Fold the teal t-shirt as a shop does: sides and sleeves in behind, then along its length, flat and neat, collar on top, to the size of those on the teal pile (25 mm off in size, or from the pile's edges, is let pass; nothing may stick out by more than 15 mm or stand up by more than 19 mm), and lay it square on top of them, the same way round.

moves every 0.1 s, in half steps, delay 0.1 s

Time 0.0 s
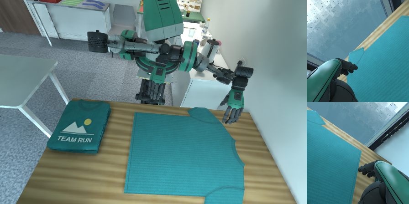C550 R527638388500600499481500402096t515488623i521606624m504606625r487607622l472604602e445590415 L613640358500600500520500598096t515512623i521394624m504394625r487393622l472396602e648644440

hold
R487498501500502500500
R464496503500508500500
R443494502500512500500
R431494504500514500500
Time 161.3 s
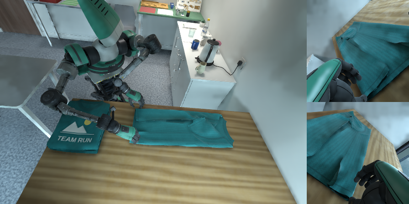C550 R493693341512599500599488500034t515523624i521571625m504571625r488572621l472573610e386656372 L494694399512599497403512521033t515477624i521429625m504428625r487428622l472427610e515610461

R506532500499500502500 L502534501501496503500e515536491
R506524500499500502500 L502524501e514532497
R504516502 L502514501e511518500
hold
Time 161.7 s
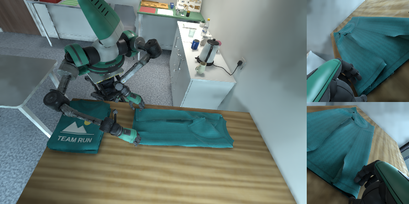C550 R494698341511599500599489500034t515523624i521571625m504571625r488572621l472573610e388657372 L495699399511599498402511519033t515477624i521429625m504428625r487428622l472427610e517616460

hold
hold
L500500500
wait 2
R500502500 L500502500
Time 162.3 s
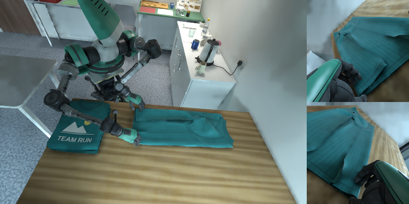C550 R494699341511599500599489500034t515523624i521571625m504571625r488572621l472573610e388658372 L495699399511599498402511519033t515477624i521429625m504428625r487428622l472427610e517617460

R500504500 L500504500
R500506500 L500506500
R502506501 L500506500
R501506503
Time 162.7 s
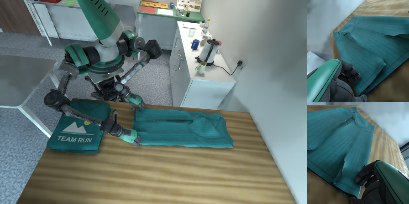C550 R494700341511599500599489500034t515523624i521571625m504571625r488572621l472573610e388658372 L495701399511599498402511519033t515477624i521429625m504428625r487428622l472427610e517617460

R499506502 L499504502
R500506500 L499504502
R500506500 L500506500
R500506500 L500506500
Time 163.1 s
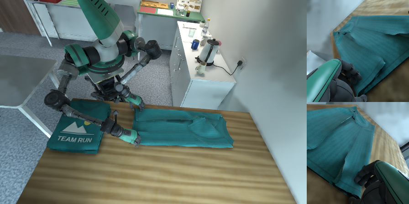C550 R495701341511599500599489500034t515522624i521571625m504571625r488572621l472573610e388659372 L495702399511599498402511519033t515477624i521429625m504428625r487428622l472427610e517618460

L502506501
L502506501
Rt500499500 Lt500501500
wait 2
Lt501501501m501500500
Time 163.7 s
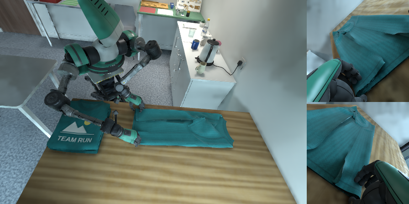C550 R494701341511599500599489500034t515523624i521571625m504571625r488572621l472573610e389659372 L495702399511599498402511519034t515477624i521429625m504428625r487428622l472427610e517618460

R500506500
hold
Rt501499500
R500508500499500502500 L501506498501500503500m500501500
R502508501500500506500 L501506498502500505500t500502500
R502508501501500509500 L503506499501500507500
R502506501501500509500t501498501 L503506499501500507500t501503500m499500500
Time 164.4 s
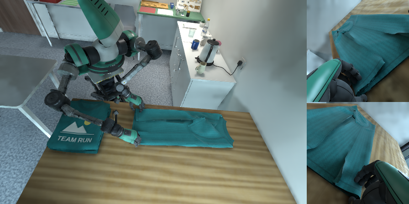C550 R495701341508600500600492500034t515523624i521571625m504571625r488572621l472573610e390658372 L495702399508600498402508519033t515477624i521429625m505429625r487428622l472427610e518619460

R502506501t501503500i500498500m500499500r500496500l501497500 L502504501502500505500t501497500i500501500m499501500r500505500l500505500
Rt501516497i500492499m500496499r500494500l501495500 L502504501t501491498i500504499m500502499r500506500
R502508501t502528492i499486497m500493498l500495500 L503504499t501482496i500508498m500504499
R503508499t502529490i499484496m500491498r500496500l500496500 L504504500t502475492i500513497m500507498l501502500
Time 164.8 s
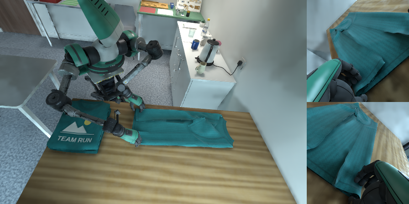C550 R495701341506600500600494500024t516530623i521568625m504569625r488568622l473570610e391658372 L495702399505600499402505519027t515473624i521431625m504430624r487433622l472431610e519619461

R503506499t502520492i499486496m500492498r500496500l500496500 L504504500t502475490i499514496m500507498r500502500l501502500
R502506501t501507498i500491498r500495500l500495500 Lt502482493i499511497m500507499r500503500l500503500
R502506501t501507498m500495500r500495500l500495500 L503504499i499510498m500505500r500503500l500504500
R503506499t500504499i500492498m500496500r500496500l500496500 L504504500i500511497m500505500r500503500
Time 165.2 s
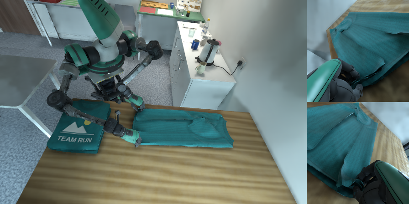C550 R496701341506600500600494500000t517546619i520560624m504562623r488562622l472564610e392658372 L496702398505600499402505519001t516454618i520439623m504437623r487436622l472434610e519619461

R504508500t500508497i500490497m500495499r500496500l500496500 Lt502488495i500512497m500505499r500504500l500504500
R504508500t500504499i500492498m500496499 L504506500t501489496m500505499r500504500l500504500
R504508500t500508497i500490497m500495499 L504506500t501487494i499512496m500505499
R504508500r500499500l500499500 L504506500i499513496m501505499r500503500l500503500
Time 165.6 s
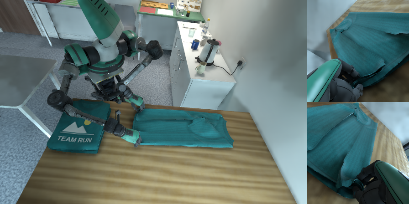C550 R496701341506600500600494500000t517545619i521560624m504560624r488558622l472560610e393658372 L497702398505600499402506519000t517454619i521440624m504440623r487440622l472438610e520619461

R506508500t501514494i499487496m501494498r500498500l500498500 L506506500t502485493i500514495m501506498
Rt501515493i499486495m501493497
R504508500t501516493 L506506500t502484493i500514495r500501500l500501500
R504508500t501517492i500485494m500493497r500499500l500499500 L507506499
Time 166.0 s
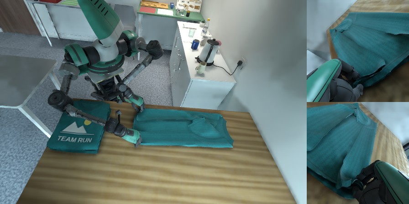C550 R497701341506600500600494500000t517545620i520559625m505559624r488556622l472558610e393658372 L497702398505600499402505519000t517455620i522440624m505441624r487443622l472441610e520619462

R506508500r500499500 Lm500506498
L507504499t501484492i499515494r500501500l500501500
R506508500l501499500
L507506499t501483492
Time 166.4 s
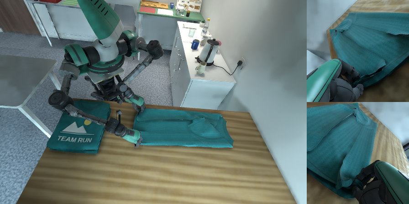C550 R498701341506600500600494499000t518545620i521559625m504559624r488555622l472557610e394658372 L498702398505600499402505519000t517454620i522440625m504441624r487443622l472442610e520619462

hold
R502508501
Rr500499500 Li498516495m500507498r500501500
Rt501517492
Ll500501500
Lt502481491i499517494m500507497r500501500
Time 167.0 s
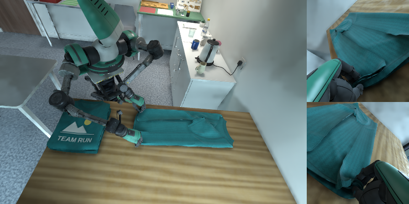C550 R498701341506600500600494500000t518545620i522560625m504559624r488554622l473557610e395658372 L499702398505600499402506519000t517455621i521440625m504441624r487445622l472443610e521619462

Rm500492497 L502506501l500502500
hold
Lm501508497r500501500
R502508501i499484494
Rt501518492l500499500
R502504501 L502502501t502480490i499518493
R502498501 L502496501
R502490501i498483494m501492497r500499500 L500488500r500501500
